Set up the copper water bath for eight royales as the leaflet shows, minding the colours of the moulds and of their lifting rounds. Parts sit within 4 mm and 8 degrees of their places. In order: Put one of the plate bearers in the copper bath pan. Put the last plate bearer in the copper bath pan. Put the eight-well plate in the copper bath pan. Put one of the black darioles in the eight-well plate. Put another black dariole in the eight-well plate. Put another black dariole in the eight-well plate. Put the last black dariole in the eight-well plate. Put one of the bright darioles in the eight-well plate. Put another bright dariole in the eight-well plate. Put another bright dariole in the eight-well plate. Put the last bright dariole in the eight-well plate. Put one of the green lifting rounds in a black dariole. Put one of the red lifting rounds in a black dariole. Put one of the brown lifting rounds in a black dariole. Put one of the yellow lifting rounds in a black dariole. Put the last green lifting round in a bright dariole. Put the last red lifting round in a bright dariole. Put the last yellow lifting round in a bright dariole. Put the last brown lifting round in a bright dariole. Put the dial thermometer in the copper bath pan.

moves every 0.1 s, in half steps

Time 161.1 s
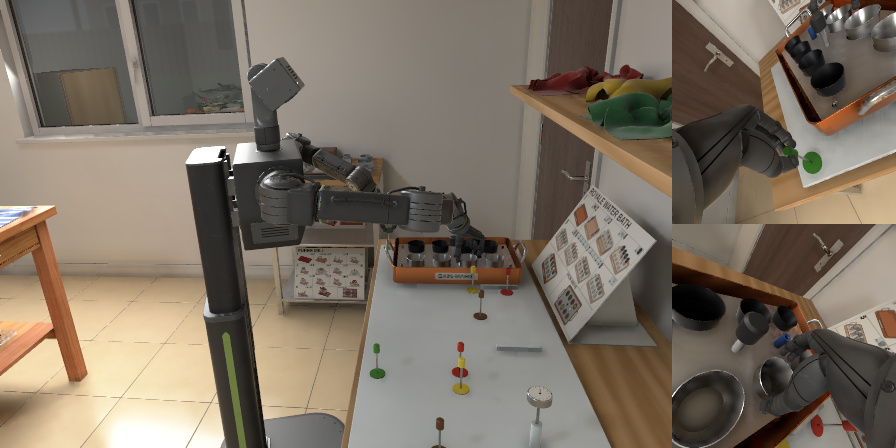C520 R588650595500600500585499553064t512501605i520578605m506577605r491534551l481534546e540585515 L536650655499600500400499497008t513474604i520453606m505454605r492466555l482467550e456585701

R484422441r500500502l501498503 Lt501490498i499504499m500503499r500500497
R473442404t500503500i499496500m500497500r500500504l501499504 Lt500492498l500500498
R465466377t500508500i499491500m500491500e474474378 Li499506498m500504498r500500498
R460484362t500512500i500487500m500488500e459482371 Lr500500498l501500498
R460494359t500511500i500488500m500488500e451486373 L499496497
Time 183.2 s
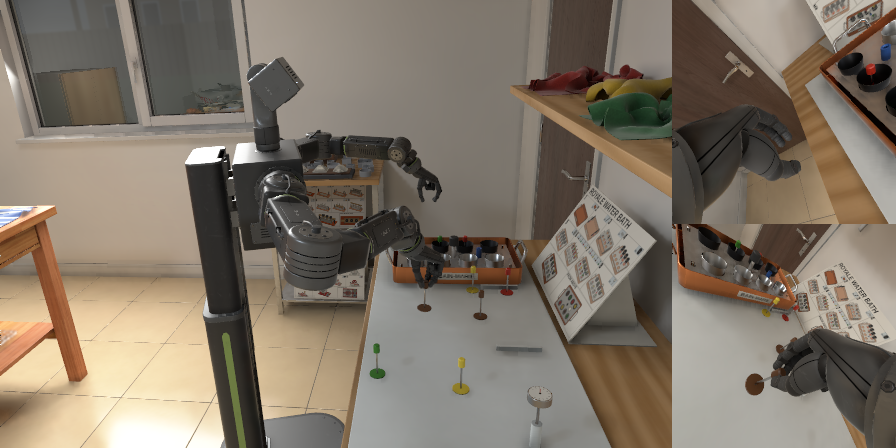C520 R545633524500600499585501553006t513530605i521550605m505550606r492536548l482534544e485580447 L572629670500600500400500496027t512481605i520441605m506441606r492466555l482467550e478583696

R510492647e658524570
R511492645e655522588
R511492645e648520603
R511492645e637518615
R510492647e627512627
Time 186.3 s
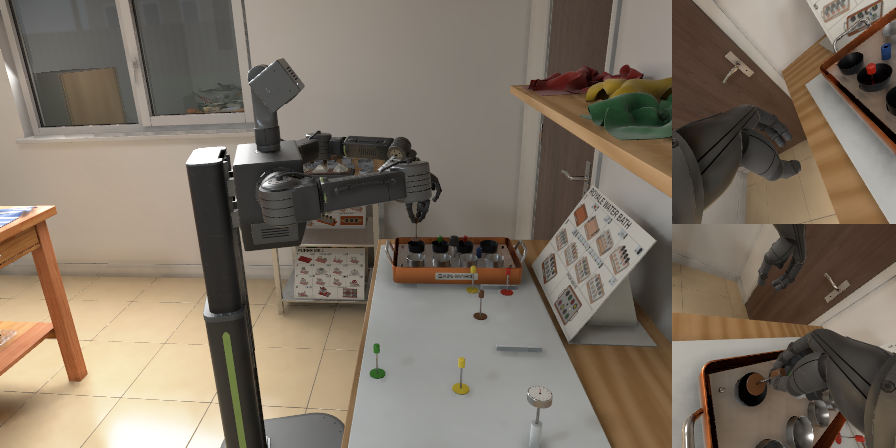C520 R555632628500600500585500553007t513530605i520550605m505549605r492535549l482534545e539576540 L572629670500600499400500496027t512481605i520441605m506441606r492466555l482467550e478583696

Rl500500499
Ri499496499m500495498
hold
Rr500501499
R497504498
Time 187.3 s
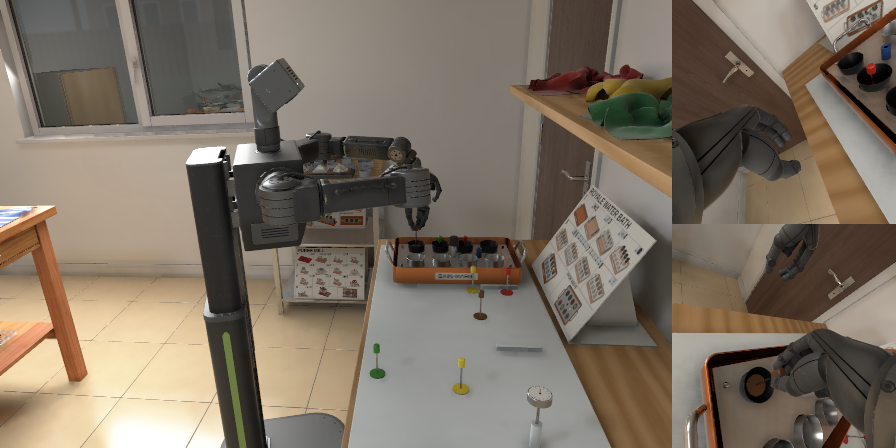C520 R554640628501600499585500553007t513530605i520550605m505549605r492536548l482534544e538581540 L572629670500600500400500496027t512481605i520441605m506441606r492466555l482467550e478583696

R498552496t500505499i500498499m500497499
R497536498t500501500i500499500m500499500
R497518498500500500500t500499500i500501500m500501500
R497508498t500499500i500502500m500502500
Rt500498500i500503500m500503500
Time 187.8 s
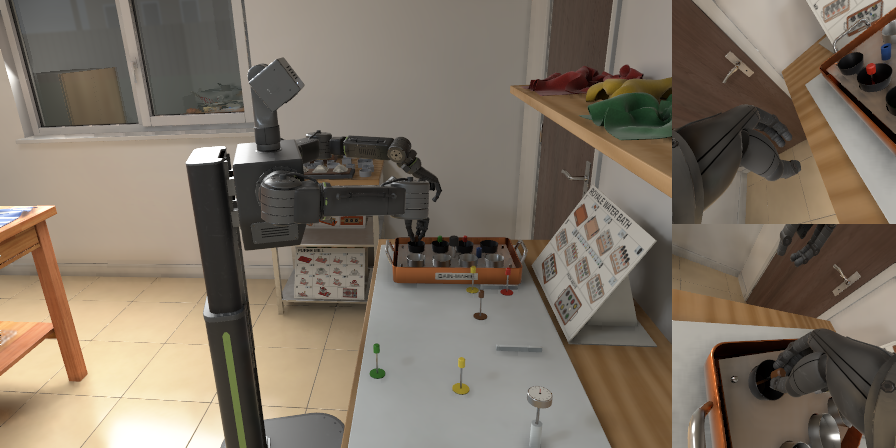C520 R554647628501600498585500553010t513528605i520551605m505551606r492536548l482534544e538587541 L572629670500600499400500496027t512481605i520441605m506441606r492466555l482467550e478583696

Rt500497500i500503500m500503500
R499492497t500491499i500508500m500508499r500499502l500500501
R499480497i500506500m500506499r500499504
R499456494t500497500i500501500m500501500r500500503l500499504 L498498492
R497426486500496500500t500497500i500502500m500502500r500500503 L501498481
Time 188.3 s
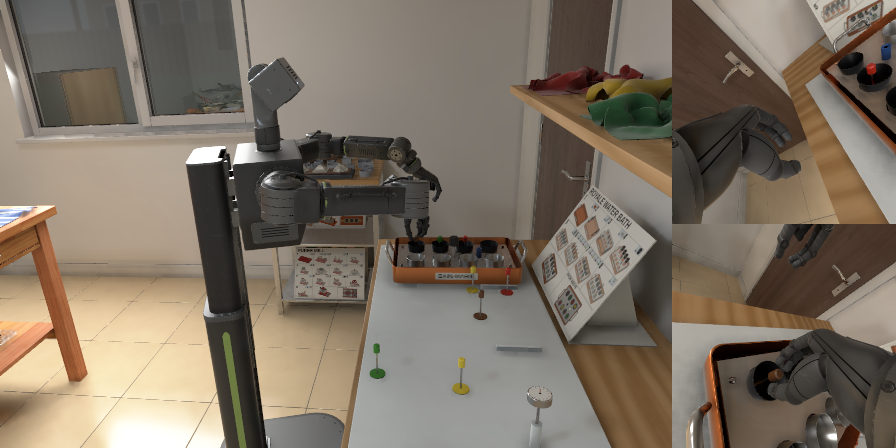C520 R554645627501600498585500553025t512520605i520558605m505558605r492535552l482534546e538586540 L572629670500600499400500496027t512481605i520441605m506441606r492466555l482467550e478583696

R497418462500494500500l500499503 L504502459
R496430425500490500500r500500502l501499502e518454420 L508504431502502501500
R494456387500488500500l500500501 L512508404
R493480365500486500500r500500501l500500501 L515508382e560510468
R492496355501486503500r500499501 L516510369e571506459
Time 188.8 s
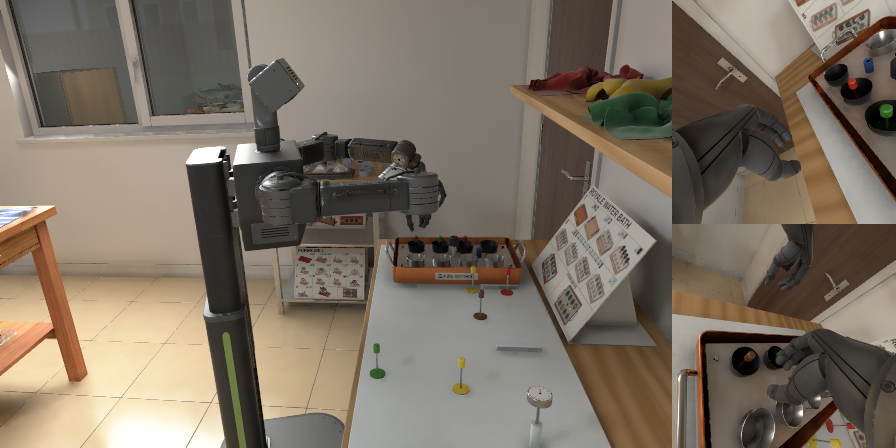C520 R554633613502600499581499558028t512519605i520560605m505560605r492535554l482533549e541579524 L574631657500600500400500497027t512481605i520441605m506441606r492466555l482467550e485584693

R489504352499486502500 L515510363
R489506352499486502500 L515512363
R487508351499486502500 L517510364
R484508352499486502500e449496350 L517510364
R480508354501486503500e436494353 L518510363
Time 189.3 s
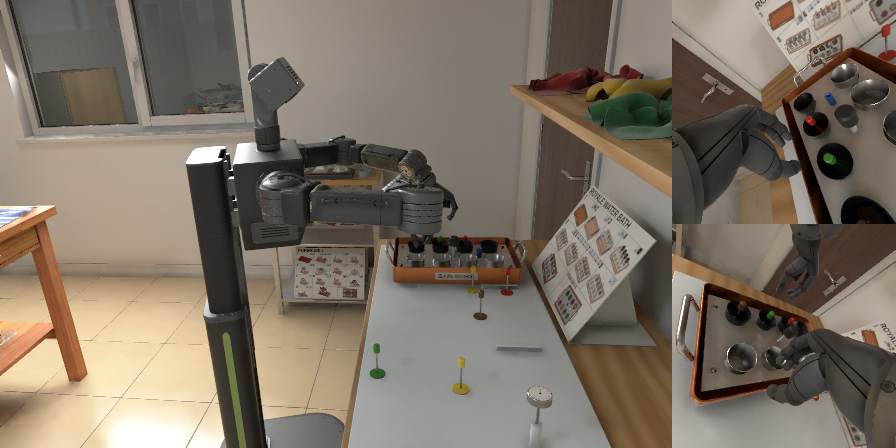C520 R552634584502600499575499566028t512519605i520560605m505560605r492534555l482533550e536578493 L578633630499600500400499497027t512481605i520441605m506441606r492466555l482467550e500587682

R475506355499486502500 L516510361
R468506355499486502500 L516512361e574508408
R461506358499486502500 L515512363e572488404
R453506359501486503500 L517510364e568484396
R448506363501486503500 L516510366e563476388
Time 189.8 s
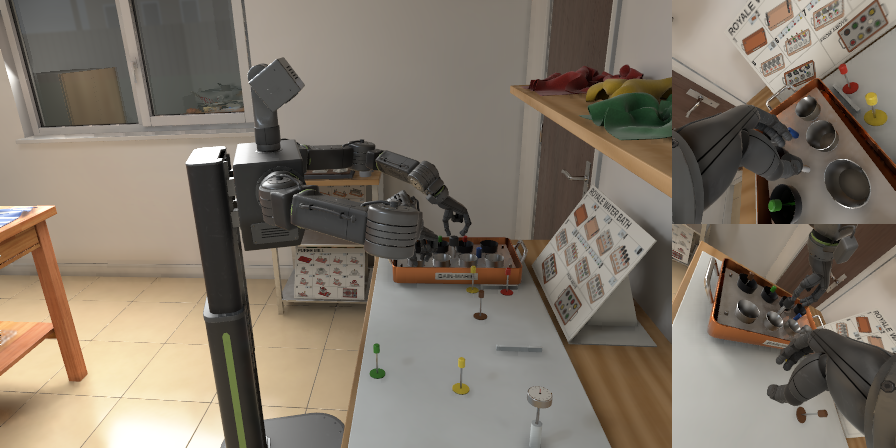C520 R546635555502600500569499573028t512519605i520560605m505560605r492534555l482533550e517578465 L582636602499600500400499497027t512481605i520441605m506441606r492466555l482467550e515587664

R441506366499486502500 L516510366e555482383
R437506368499488502500 L515510370e546492382
R436506370499488502500 L516510380e536504387
R433504370501486503500 L511508401e525506406
R433504370499486502500 L508506428
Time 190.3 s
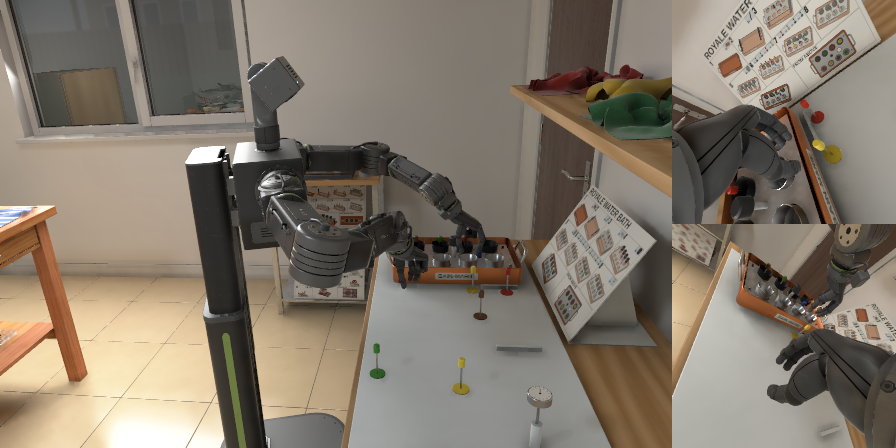C520 R535637528501600500562499579028t512519605i520560605m505560605r492534555l482533550e483579446 L585638576499600501400499497027t512481605i520441605m506441606r492466555l482467550e524585641

R434504373499486502500 L503502456
R434504373499486502500 L500500478
R435504371499486502500
R433504370501486503500e352506526
R437504373501486503500e371510531
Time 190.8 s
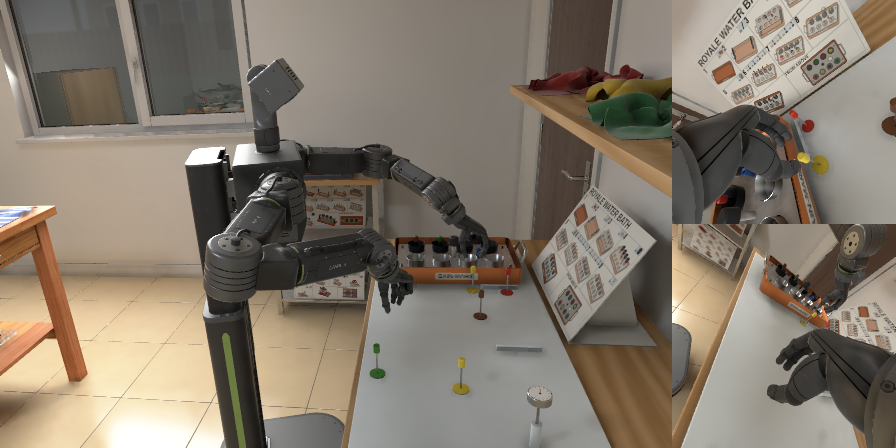C520 R522637502501600500554500584028t512519605i520560605m505560605r492534555l482533550e448581446 L586639570500600500400500497027t512481605i520441605m506441606r492466555l482467550e525585636

R439504379501486503500
R447504399500488500500
R459502424
R474502453
R485500475499498502500
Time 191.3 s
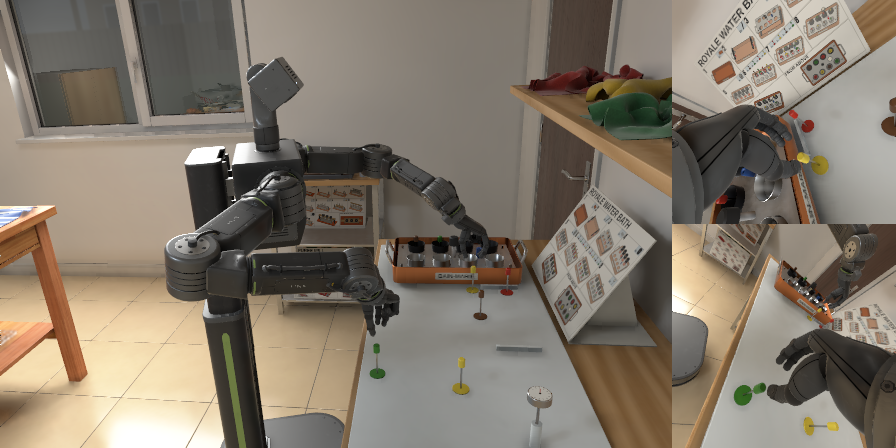C520 R513638483501600501548499588028t512519605i520560605m505560605r492534555l482533550e431583451 L586639570500600500400500497027t512481605i520441605m506441606r492466555l482467550e525585636

hold
hold
hold
hold
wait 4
R497498505 L498498506
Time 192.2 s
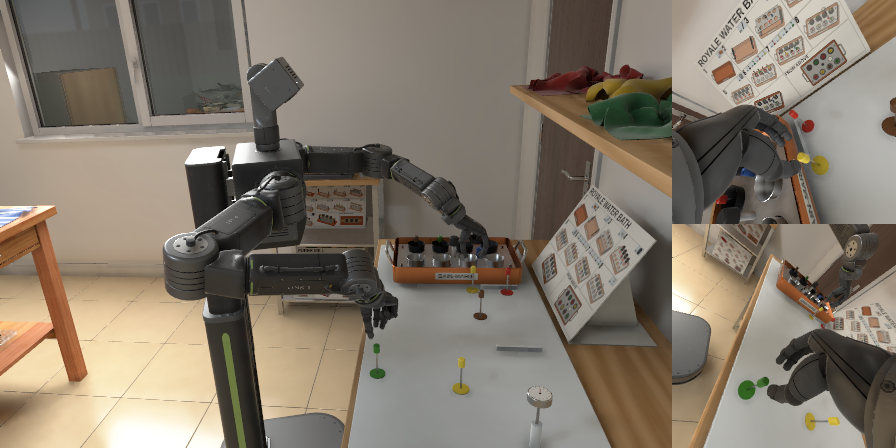C520 R512638482500600500547500588028t512519605i520560605m505560605r492534555l482533550e431583451 L586639570500600500400500497027t512481605i520441605m506441606r492466555l482467550e525585636

hold
hold
R498500503
hold
hold
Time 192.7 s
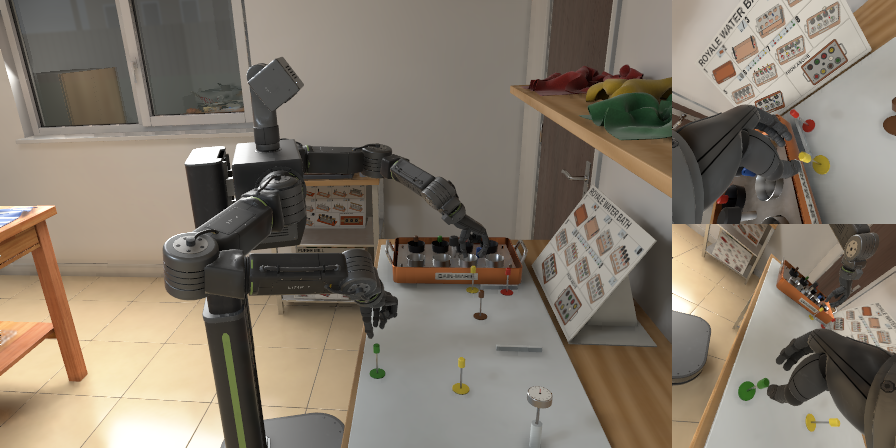C520 R512638482500600500547500588028t512519605i520560605m505560605r492534555l482533550e431583451 L586639571500600500400500497027t512481605i520441605m506441606r492466555l482467550e525585636

hold
L499508502
L499520502
L499540502
L499552502501500498500t500496500i500502500m500504500
L499552502t500494500i500505500m500506500
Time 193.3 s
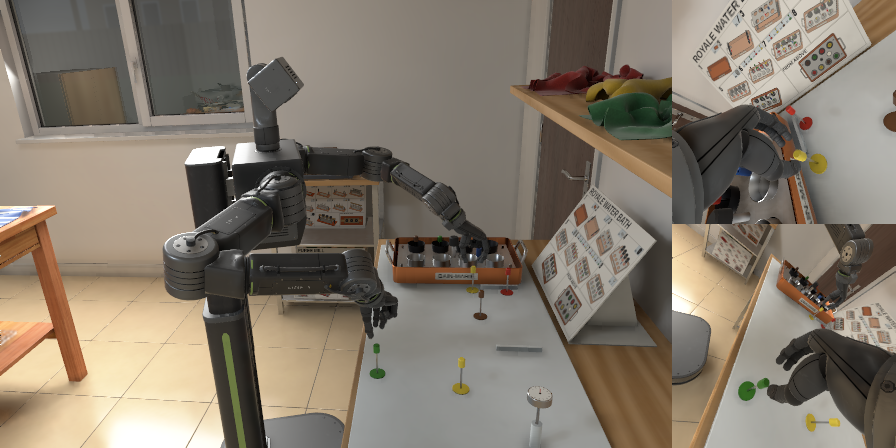C520 R512638482500600500547500588028t512519605i520560605m505560605r492534555l482533550e431583451 L586644571500600500400500497026t512480605i520441605m506442606r492466555l482467550e524588635

L498542503t500494500m500506500
L498524503t500495500i500505500m500506500
Lt500495500i500505500m500506500
Lt500495500i500505500m500506500
Lt500494500i500505500m500506500
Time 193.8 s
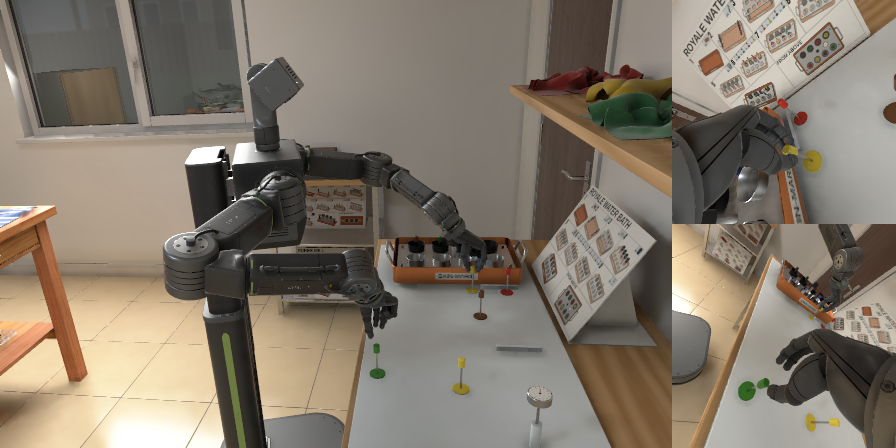C520 R512638482500600500547500588028t512519605i520560605m505560605r492534555l482533550e431583451 L586649571500600501400500497010t513472605i520449605m506451606r492466555l482467550e524591635

Lt500499499i500505500m500501499
Lt500497499i500502500m500503499
Lt500492498i499502499m499505498
Lt501489497m499506498r500500497l500500498
Lt501491498m499504498
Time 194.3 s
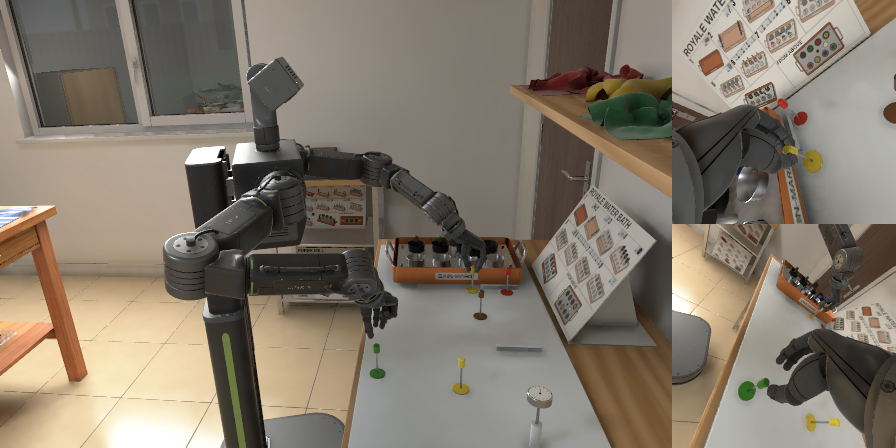C520 R512638482500600500547500588028t512519605i520560605m505560605r492534555l482533550e431583451 L586649571500600501400500497007t513471605i520451606m505453606r492466554l482467550e524591635

Li499503499m500504498l501500498
Lt500493498r500500498l501500498
hold
hold
hold
L497496501
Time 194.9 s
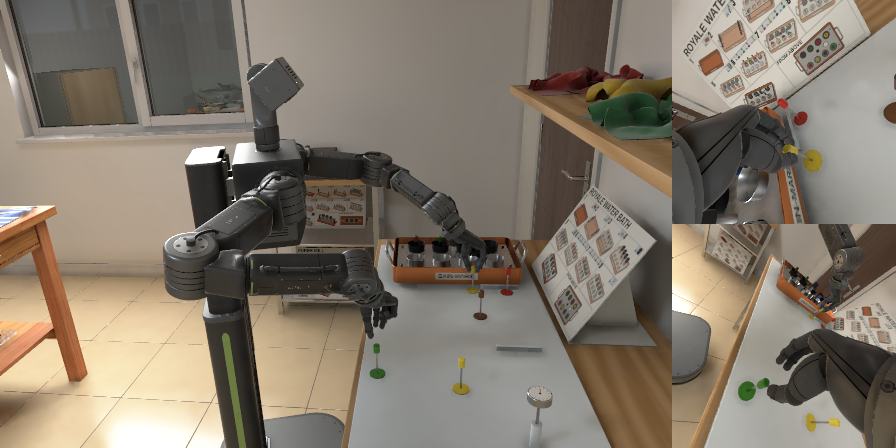C520 R512638482500600500547500588028t512519605i520560605m505560605r492534555l482533550e431583451 L586649571500600501400500497007t513471605i520450606m505453606r492466551l482467547e524591635

L497492501r500499499l500499499
L497482501
L499470502t500492498
L499444502i499504499
L498418503r500500499l500500499
